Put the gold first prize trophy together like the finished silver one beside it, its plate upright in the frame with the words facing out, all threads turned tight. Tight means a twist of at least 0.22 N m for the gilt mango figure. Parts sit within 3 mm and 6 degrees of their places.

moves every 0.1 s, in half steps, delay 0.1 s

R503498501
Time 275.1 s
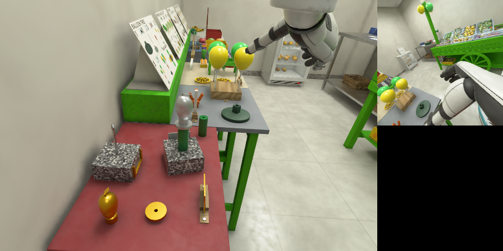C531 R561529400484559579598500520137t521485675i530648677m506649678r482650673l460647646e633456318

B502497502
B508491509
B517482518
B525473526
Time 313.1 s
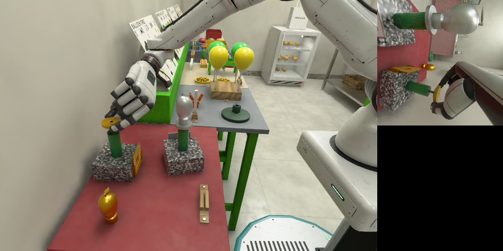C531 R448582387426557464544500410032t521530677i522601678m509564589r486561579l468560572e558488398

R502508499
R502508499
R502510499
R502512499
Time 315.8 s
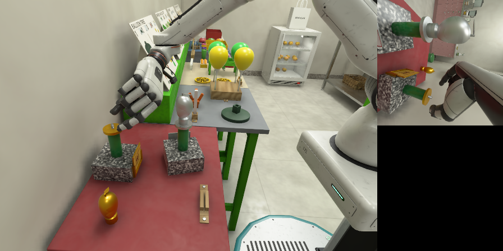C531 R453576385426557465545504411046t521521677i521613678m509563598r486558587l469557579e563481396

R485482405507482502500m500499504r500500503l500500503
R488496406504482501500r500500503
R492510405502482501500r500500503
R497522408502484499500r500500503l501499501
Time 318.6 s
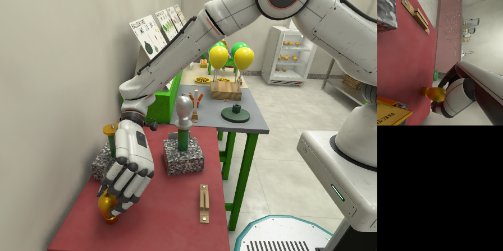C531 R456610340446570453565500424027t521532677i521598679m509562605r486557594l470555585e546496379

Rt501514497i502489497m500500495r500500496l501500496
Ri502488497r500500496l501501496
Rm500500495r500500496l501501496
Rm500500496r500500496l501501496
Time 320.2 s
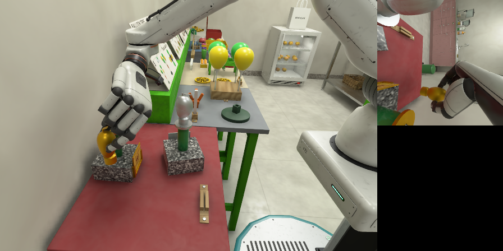C531 R453577362442571460555498417027t522533676i522597678m509564589r486560580l469559573e558482386

R490440571502510506500
R490458573501510504500
R490472573501512502500
R493492560500510500500
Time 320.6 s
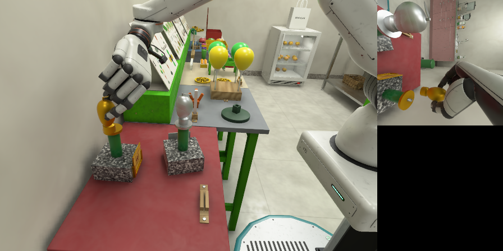C531 R450564378437569465549500413027t522533676i522597678m509564589r486561579l469559572e561480391

R496506538499506498500
R499508519
R501502504500502500500
hold
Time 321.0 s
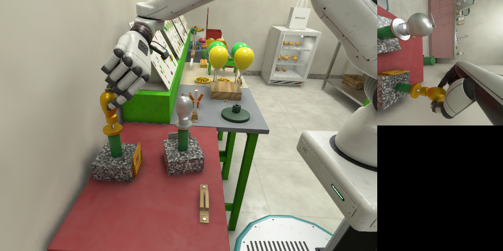C531 R448565388436570468545499411027t522533676i522597678m509564589r486561579l469559572e560483395

hold
R502498499
R500500500
R499504498502500499500
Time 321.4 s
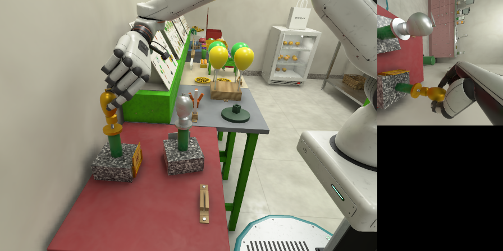C531 R448565388436570468544499410027t522533676i522597678m509564589r486561579l469559572e560483395

R499508498
R502508499
R502508499
R502508499
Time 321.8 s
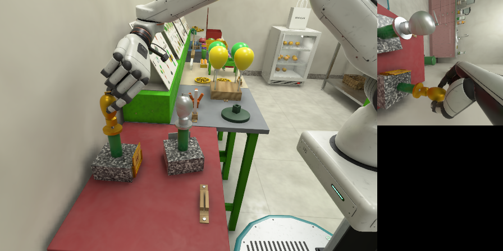C531 R448567387436570469544500410027t522533676i522597678m509564589r486561579l469559572e560484395

R502510499
R504508499
hold
hold
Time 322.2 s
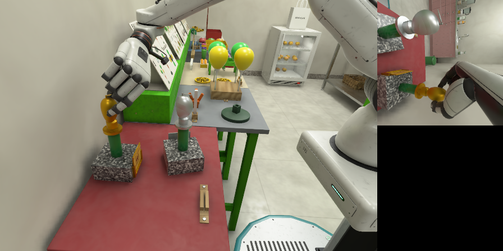C531 R448569387436570469544500410027t522533676i522597678m509564589r486561579l469559572e559484395

hold
R501496498500506500500
R503496497500514500500
R503496495500524500500
R502496493500532500500
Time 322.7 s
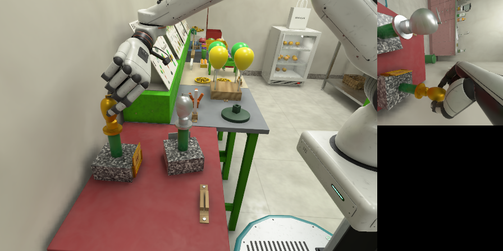C531 R448569387435570472539500408027t522533676i522597678m509564589r486561579l469559572e561482394

R504496493501536502500
R504496491501540502500
R502496491500542500500
R502496491500546500500
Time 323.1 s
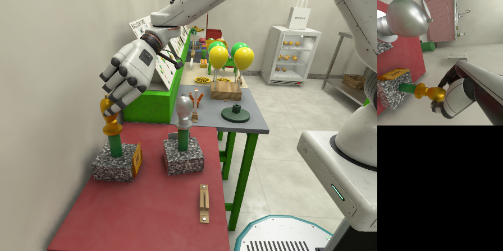C531 R448569387429570490514500401027t522533676i522597678m509564589r486561579l469559572e569473389

R499496490501550502500
R499496490501554502500
R499496490501556502500
R497496490501556502500
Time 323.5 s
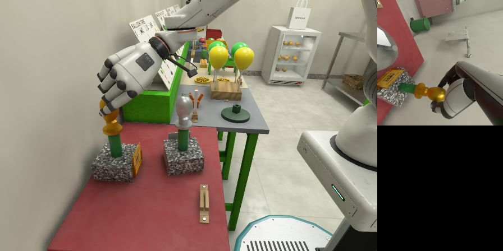C531 R447569387431570517476500403027t522533676i522596678m509564589r486561579l469559572e579464381

R496496491501552502500
R496496493501546502500
R499496496500528500500
hold
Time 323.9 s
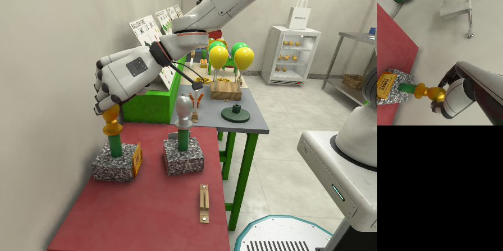C531 R447569386443570542440500420027t522532676i522596678m509564589r486561579l469559572e584460373

hold
hold
hold
hold
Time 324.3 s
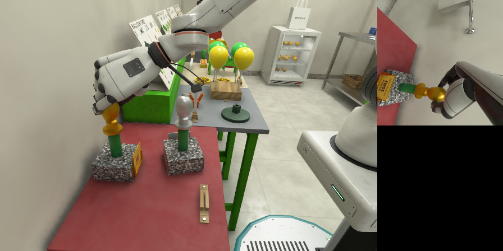C531 R447569386445570545437500422027t522532676i522596678m509564589r486561579l469559572e585460372

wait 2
Rt500507499i500494499
Rt500501500i500499500
Rt500499500i500501500
Rt500499500i500501500
Rt499498500i500502500
Rt500498500i500503500
R507494494510502497500t500495500i500507500m500499505r500499502l501498503
R513492486519502495500t500497500m500498510r500497509l501497508
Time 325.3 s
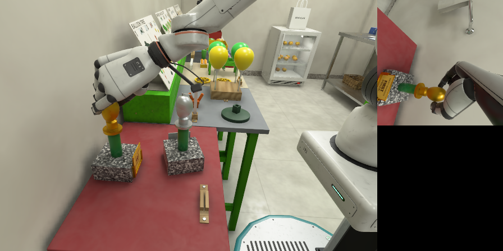C531 R447569386445570545437501422032t522529677i522600678m509564589r486561580l469559573e585460372

R522492474529502490500t500499500m500497511r500498506l500499506
R527494470534502487500m500500508r500496506l500499503
R528494472533500485500m500500506r500498505l500500502
R529494478529500484500r500498504
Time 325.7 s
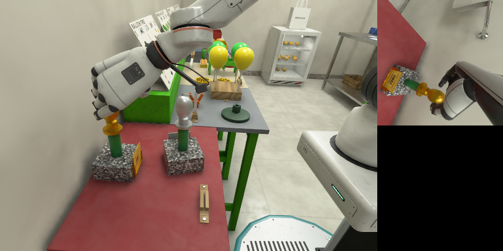C531 R452567382451562561437523425036t522527677i522605678m509562602r486556588l469556579e588458367

R530498482524498481500r500500503l501500502
R529500484524498479500m500500501r500501502l501500502
R526498489526496475500r500501502l500500502
R524498496525494471500l500500502
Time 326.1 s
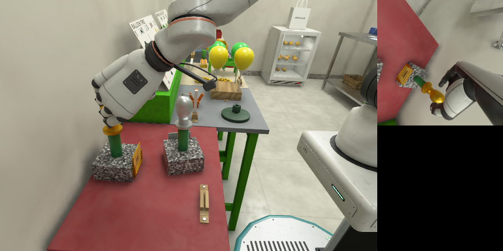C531 R458566379457555571444545431035t522527677i522606678m509561605r486556593l470556582e590458364

R518498504515494469500l500500502
R509498510506494467500
R502496514498492468500l501499501
R494496518487492466500
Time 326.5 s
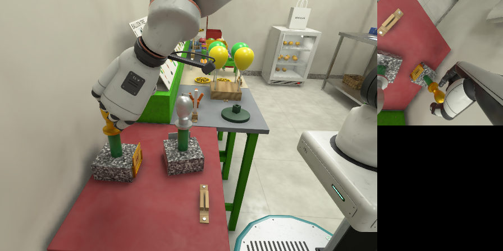C531 R462566380466557575461564434035t522527677i522606678m509561605r486557593l469556584e586459362

R488496524479492468500
R480496526470490471500
R472496528462488475500
R466496529460488480500
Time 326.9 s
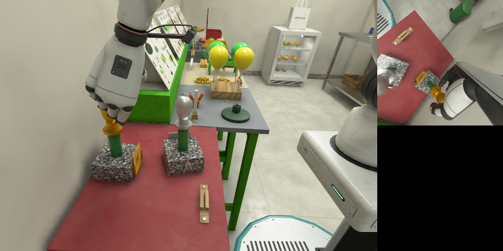C531 R459567383475575561482558421035t522527677i522606678m509561605r486557593l470555585e577464366

R464498528456488482500
R465498524455486487500
R465498524456484489500
R470500520460484490500
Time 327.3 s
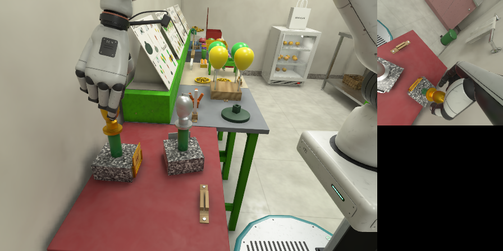C531 R452567385481593530498531405035t522527677i522606678m509561605r486557593l470555585e562475376

R477504516464484491500
R485502512471484491500
R490502511476486494500
R496502507484492496500
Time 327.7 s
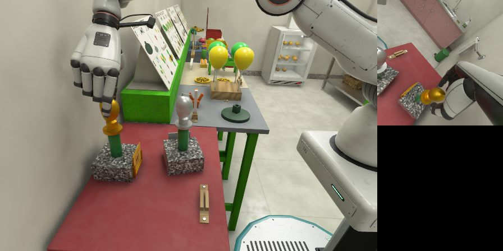C531 R447567386485599503513505401035t522527677i522606678m509561605r486557593l470555585e548495387

R500502506493498498500
hold
hold
hold
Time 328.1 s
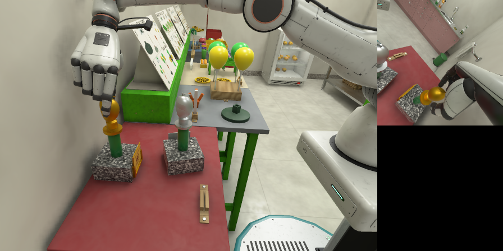C531 R447568387486599498515500401035t522527677i522606678m509561605r486557593l470555585e545503390

hold
hold
R502500499
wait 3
R504498499t499505500i499495500
R505498497
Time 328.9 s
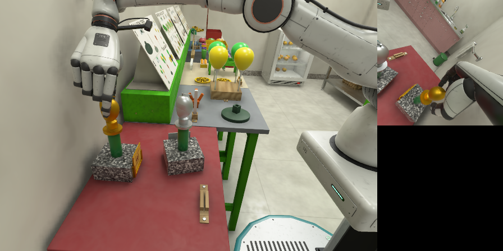C531 R447568387486599498515500401035t522527677i522606678m509561605r486557593l470555585e544504390

Rt500505500i500494500
Rt500504500i500494500
R502498499500502500500t500504500i500494500
R502498499500506500500t500504500i500494500
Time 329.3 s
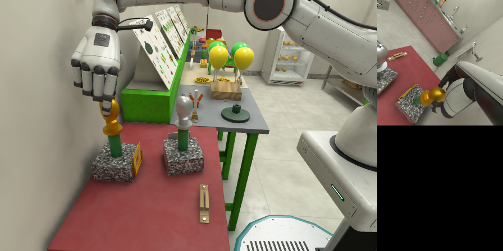C531 R447568386486599498515500401026t521533677i522599678m509561605r486557593l470555585e545502390

R502498499500520500500t500499500i500494500
R501498498501536502500t500503499i500495499
R503498497501548502500t501511498i501489497m500500497r500501497l500501497
R502498499499556502500t502518496i502484495m500499495r500500496l501500496
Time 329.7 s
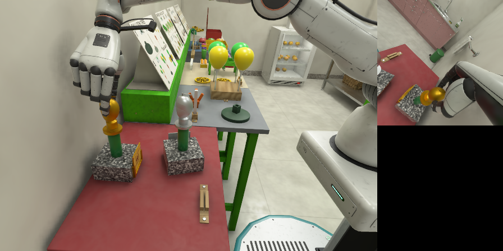C531 R447568386487599500500500400023t521534677i521595679m509561605r486557593l470555585e549495389

R502498499499562502500t503520496i502483495r500500496l501501496
R502500499501568504500t503520495i502482495m500500495r500500496l501501496
R501500498501576504500m500500495r500500496l501501496
R501500498499578504500m500500496r500501496l500501497
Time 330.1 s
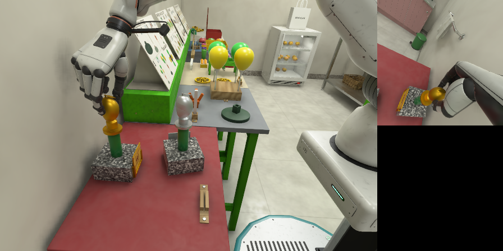C531 R447568386489599506455501411020t520536676i521593678m509561600r486557588l470556580e560479385

R502500499499572504500t503519496m500500496r499501496l500501497
R501498498501562504500m500500496r499501496l500501497
R501500498503556503500m500500496r499501496l500501497
R502500499502550501500t504519496m500501497l500501497
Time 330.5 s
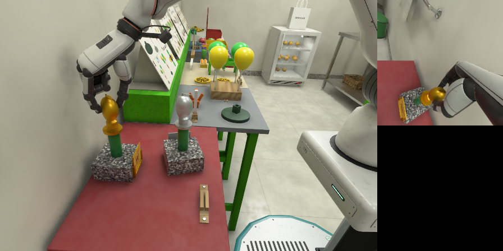C531 R446569386494599511415500447020t520536676i521593678m510561594r486558583l470558575e571469378

R502500499501546502500
R501500498501542502500m500502498r500502499l500501499
R501500498502540501500
R501500498502538501500
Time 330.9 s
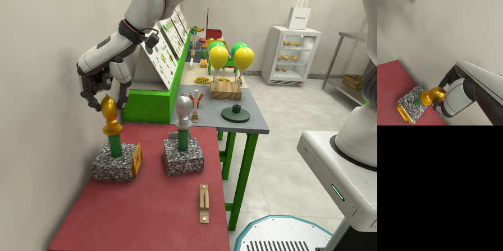C531 R447569387498599512402501480020t520537676i521594678m510563590r486559580l469559573e575466374

R501500498502536501500m500501499r500502499
R501500498502536501500
R499500498500542500500
R499500498500546500500
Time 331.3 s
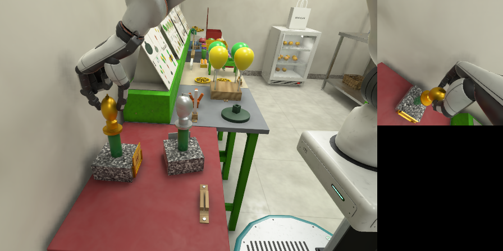C531 R447569387502599513400500508021t520537676i521594678m510564589r486561579l469560572e575465371

R499500498502550499500
R499500498502564499500
R500500500502578499500
R498500501504586499500
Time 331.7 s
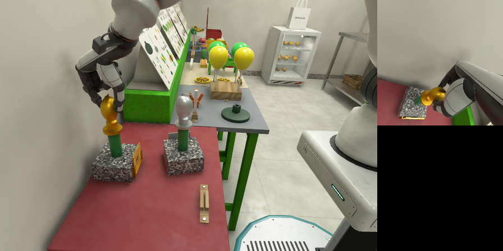C531 R446569387507599511412501547021t520537676i521594678m510564589r486561579l469560572e571467367

R498500501504586499500
R500500500502574499500
R499500498502542499500
hold
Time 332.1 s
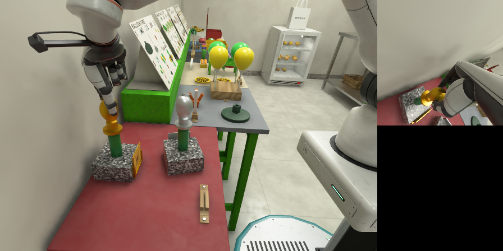C531 R446569387512599505455501589021t520537676i521594678m510564589r486561579l469560572e559477362

hold
R502496499t505517496i502483495
R502494501t502507498i501492498
R502494501500494500500t499500500i500501500
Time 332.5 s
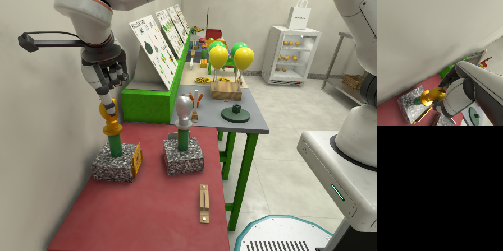C531 R447569387512599505460500592021t520537676i521594678m510564589r486561579l469560572e558479362

R502494499500484500500t499499500
R502494499502458499500t499499500i500501500
R504498499502432499500t499498500i500501500
R506498498501422502500t499496500i500503500
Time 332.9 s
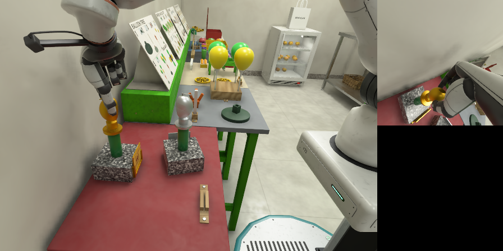C531 R446568387512599508446500584024t519535676i521596678m510564589r486561579l469560572e561476362

R506498498499424502500t501492500i501510500m500498507r500498506l501497504
R506498498499428502500t502494500m500497510r500498505l500498504
R504498501497438503500t502497500i500505500m499499512r500497509l501498507
R504496501497448503500m499500509r500500506
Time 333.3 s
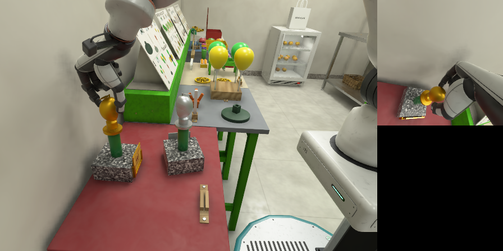C531 R447568386507599514409501541035t520528676i521605678m510562595r486559584l469557576e572467367

R503496503499456502500i500499500r499500505
R505498503498458501500m500500503r500500503l500500502
R503498503498460501500r500500503l500500502
R502498501498462501500r500499502l500500502
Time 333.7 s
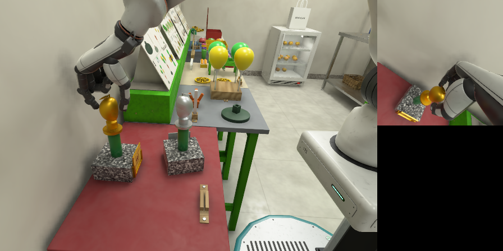C531 R447568386502599515400501505035t521527676i521606678m509562604r486558591l469557581e575465370

R504498501498462501500m500500501r500499502l501500502
R505498503498462501500
R502498501496460501500l501499501
R502500501496458501500l500499501
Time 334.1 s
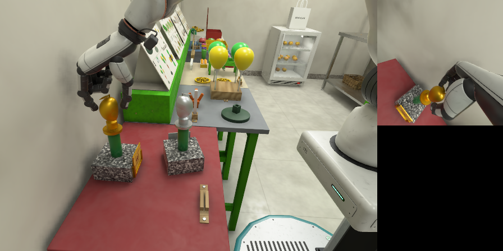C531 R447568387497599515403501476035t521527676i521606678m509561605r486557593l470556583e575465374

R502500501498452501500
R502500501498446499500
R504498501498440499500
R504500501498432499500
